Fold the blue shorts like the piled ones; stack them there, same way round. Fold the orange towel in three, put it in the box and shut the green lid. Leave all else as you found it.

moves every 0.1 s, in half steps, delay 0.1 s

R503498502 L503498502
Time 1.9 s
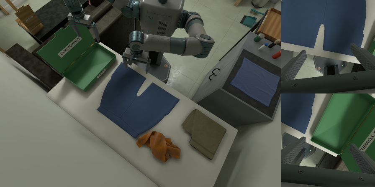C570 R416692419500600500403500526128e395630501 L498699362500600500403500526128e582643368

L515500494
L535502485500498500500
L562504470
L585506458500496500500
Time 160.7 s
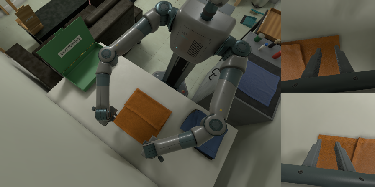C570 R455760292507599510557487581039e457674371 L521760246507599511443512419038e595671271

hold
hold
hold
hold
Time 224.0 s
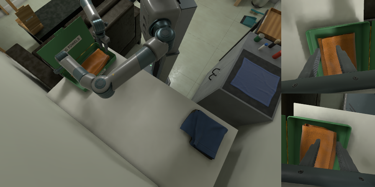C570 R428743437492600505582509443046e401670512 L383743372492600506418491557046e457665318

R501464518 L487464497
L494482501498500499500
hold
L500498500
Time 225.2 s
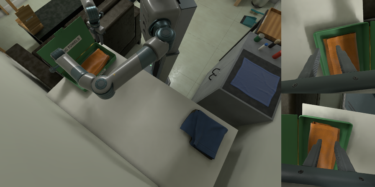C570 R422727440493600497582505443037e402660523 L387734365493600504422493562046e461660313

R427416495479502507500 L591492437499520502500
R423420497479500507500 L592492435499520502500
R422424499479500507500 L592494435497520500500
R419428499479500507500 L594496437497520500500
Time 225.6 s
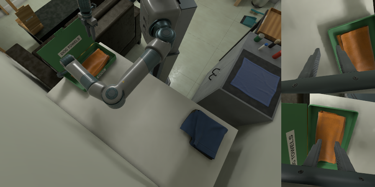C570 R410712439489598486581501442037e404654532 L402733354492600504430492571046e475659301

R416432502481500505500 L593498438497520500500
R413434503481500505500 L593500438499518502500
R408434503482500506500e512486533 L594500437499518502500
R405438506482500506500 L595502438497518500500
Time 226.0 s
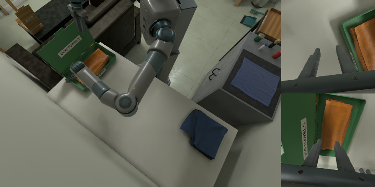C570 R396701439487596475581496442037e407651540 L417733344491600503438492578046e491658291

R401442508482502506500 L595502438497518500500
R399452511482502506500 L594504440497518500500e603494467
R398466513483502505500 L590504441499516502500
R398480516485500506500 L588506445499516502500
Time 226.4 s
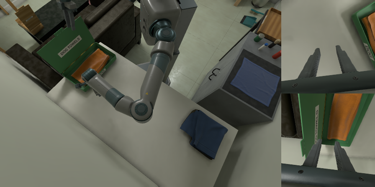C570 R379692440484592465581493442037e408650544 L432733333491600503447492584046e509658284

R402492517488500506500 L581506450499516502500
R409500517491500505500 L572506455497514500500
R426502515492502504500 L557504464497512500500
R443504514 L544502474
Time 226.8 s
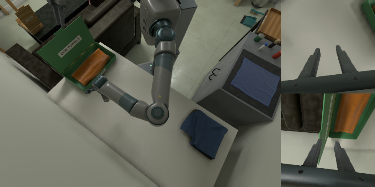C570 R363689442482589459582490443037e409652545 L445734324490599503455492589046e526658280

R466504511496500502500 L528502484
L515500494500502500500
hold
hold
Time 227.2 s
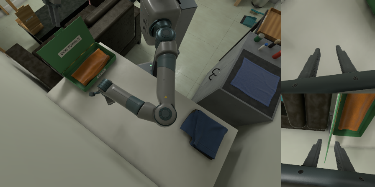C570 R355690444481588456582489443037e409653545 L451735320490599503458493590046e533658280

R502498501
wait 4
L500496503
hold
hold
hold
R500508497
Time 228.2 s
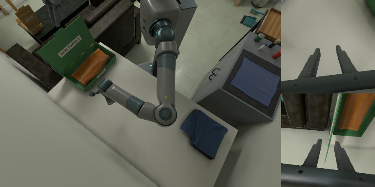C570 R355690443481588456582489443037e409654545 L451735320490599503458493591046e533658280

R499518492
R498532483
R496540479
R496544479
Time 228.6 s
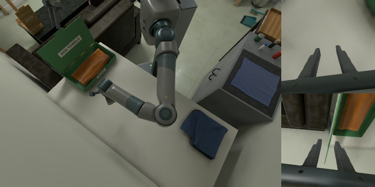C570 R354694442481588456582489443037e408655544 L451735320490599503458493591046e533658280

R496542479500500503500
R498534483
R500524487
R499514494 L502498501
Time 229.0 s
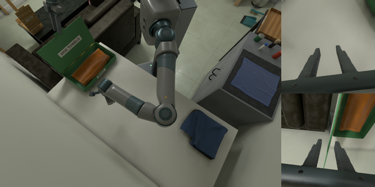C570 R354701438480588457582490443037e407658541 L451735320490599503458493591046e533658280

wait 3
R502498501
hold
R507496498
R516494492502500501500
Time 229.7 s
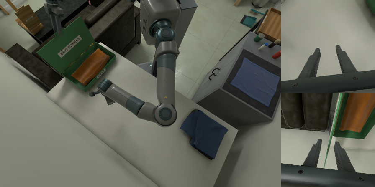C570 R353702437480588456582490443037e407659540 L451735320490599503458493591046e533658280

R527490486503500505500
R537488479505500509500e494484485
R545488472507500511500e494480485
R549488470508500512500
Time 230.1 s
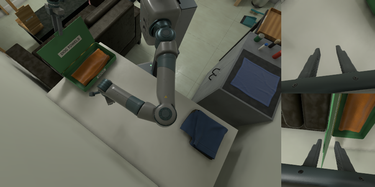C570 R356701435478588458582493443037e407658539 L451735320490599503458493591046e533658280

R551490469508500512500
R551492469508500512500
R551496469507500511500
R551500469507500511500
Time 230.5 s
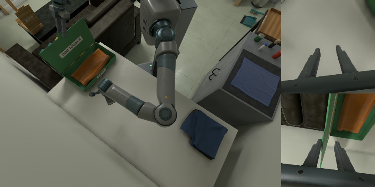C570 R364700430472588462582502443037e405655536 L451735320490599503458493591046e533658280

R551502469505500509500
R549504470507500508500
R551506469507500508500
R549508470507500508500
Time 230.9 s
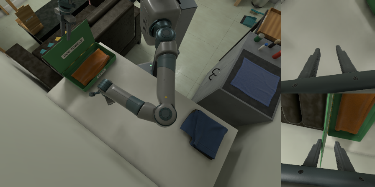C570 R372700424467588466582509443037e404654531 L451735320490599503458493591046e533658280

R549512470507500511500
R549514470507500511500
R549516470505500509500
R548518472505500509500
